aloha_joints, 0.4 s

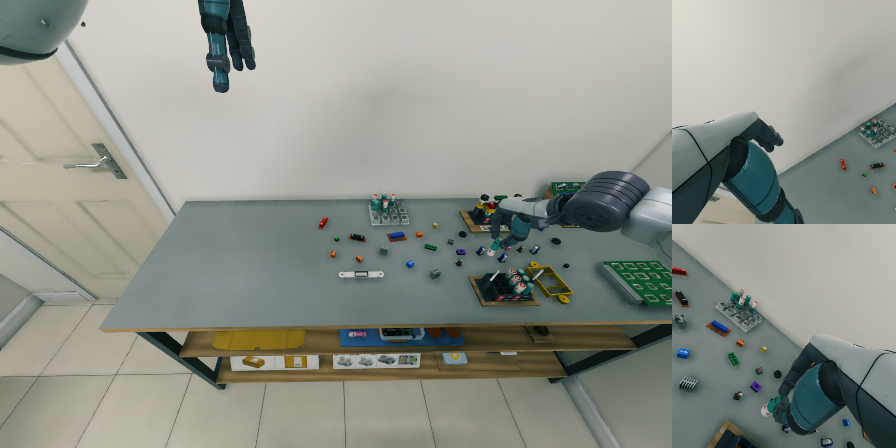R joints 66 84 -56 117 57 -52 35, 628 -463 155, 1 -7 -100, 99 10 1, 3, tips 22 41 153, 25 74 154, 9 56 79. L joints 111 42 -50 113 69 -111 57, 655 159 553, 0 0 -100, -100 0 0, 119, tips 21 14 152, 30 -130 154, 6 -130 154. Torso joints 495. Base. Camera 188 -2 645, 72 -1 -70, -2 -100 0
[1.934, 0.736, -0.872, 1.973, 1.206, -1.943, 1.000, 1.00, 0.021, 0.014, 0.152, 0.030, -0.130, 0.154, 0.006, -0.130, 0.154, 1.156, 1.470, -0.981, 2.046, 1.000, -0.901, 0.612, 0.03, 0.022, 0.041, 0.153, 0.025, 0.074, 0.154, 0.009, 0.056, 0.079, 0.495, 0.000, 0.000, 0.000]

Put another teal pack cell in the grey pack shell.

[1.934, 0.734, -0.874, 1.970, 1.204, -1.942, 0.998, 1.00, 0.021, 0.014, 0.152, 0.030, -0.130, 0.154, 0.006, -0.130, 0.154, 1.101, 1.595, -1.001, 2.121, 0.951, -0.853, 0.760, 0.00, 0.023, 0.055, 0.148, 0.027, 0.060, 0.150, 0.009, 0.056, 0.079, 0.495, 0.000, 0.000, 0.000]
